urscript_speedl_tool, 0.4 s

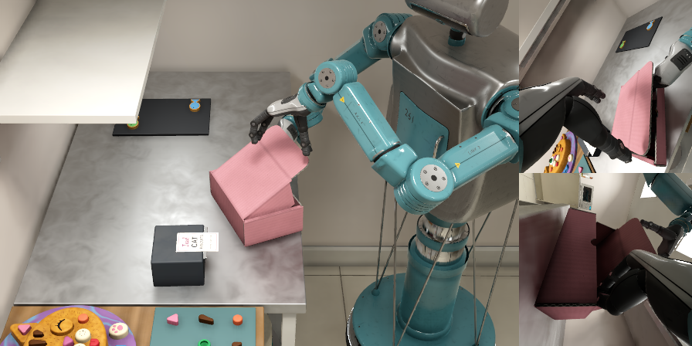R -6 1045 1427, -83 37 -41, 18 -50 -84, 0, tips 14 29 124, 20 40 122, 4 45 124. L 52 911 1310, -8 99 -10, 91 4 -41, 96, tips 15 12 123, 21 -105 124, 4 -106 125. Base. Camera 2015, 0 60 80, 100 0 0

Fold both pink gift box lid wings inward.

speedl(in_tool([0.000, 0.000, 0.000, 0.00, 0.00, 0.00]), a=5) # right
rq_move(255) # right
set_thumb([0.000, 0.000, 0.000]) # right
set_index([0.000, 0.000, 0.000]) # right
set_middle([0.000, 0.000, 0.000]) # right
speedl(in_tool([0.111, -0.117, 0.057, -0.04, 0.03, -0.19]), a=5) # left
rq_move(0) # left
set_thumb([0.000, 0.000, 0.000]) # left
set_index([0.000, 0.000, 0.000]) # left
set_middle([0.000, 0.000, 0.000]) # left
set_base([0.000, 0.000, 0.000])
